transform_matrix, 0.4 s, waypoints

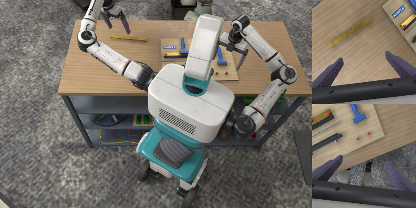R 439 -29 195, 0 0 -100, 0 -100 0, 128. L 354 615 182, 17 -18 -97, -1 -98 18, 128. Base. Camera -539 -177 1206, 46 27 -84, 53 -85 2
right matrix: 1.000 -0.001 0.000 0.439 -0.001 -1.000 0.002 -0.029 0.000 -0.002 -1.000 0.195; gripper: 0.128
left matrix: 0.986 -0.006 0.168 0.354 0.024 -0.984 -0.175 0.615 0.167 0.177 -0.970 0.182; gripper: 0.128
base: 0.000 0.000 0.000

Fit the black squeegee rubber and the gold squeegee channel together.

right matrix: 1.000 -0.001 0.000 0.439 -0.001 -1.000 0.001 -0.029 0.000 -0.001 -1.000 0.195
left matrix: 0.973 -0.159 0.169 0.352 -0.109 -0.955 -0.274 0.626 0.205 0.248 -0.947 0.118
